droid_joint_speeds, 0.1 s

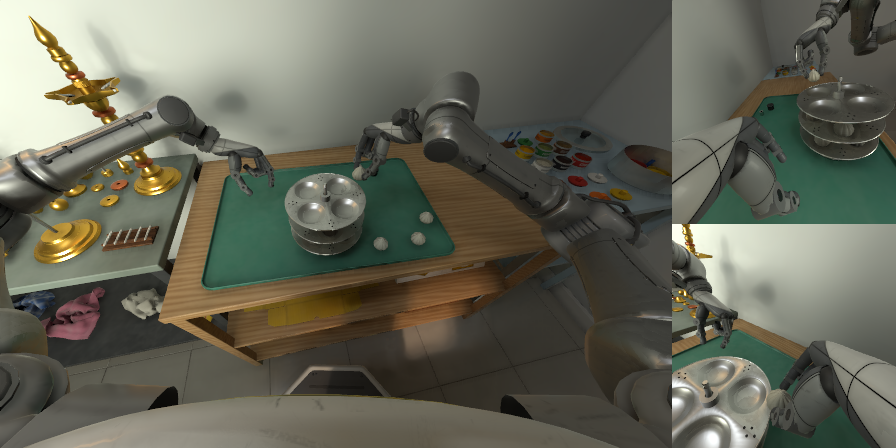R joints 54 46 -37 125 63 -77 61, 591 -52 190, -16 37 -92, 92 40 0, 14, tips 15 29 134, 17 72 135, 7 48 69, -11 46 62. L joints 55 67 -47 104 112 -63 -6, 600 223 121, -33 -24 -91, -58 81 0, 28, tips 14 -20 134, 16 -81 135, 7 -47 80, -11 -43 71. Torso joints 643. Camera 132 3 536, 63 1 -78, 2 -100 0

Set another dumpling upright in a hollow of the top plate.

[0.09, -0.29, -0.24, 0.05, -0.32, -0.10, 0.30, 1.00, 0.000, 0.000, 0.000, 0.000, 0.000, 0.000, 0.000, 0.000, 0.000, 0.000, 0.000, 0.000, -0.06, 0.00, 0.02, -0.11, 0.04, -0.04, -0.15, 0.73, 0.000, 0.000, 0.000, 0.000, 0.000, 0.000, 0.000, 0.000, 0.000, 0.000, 0.000, 0.000, 0.000]
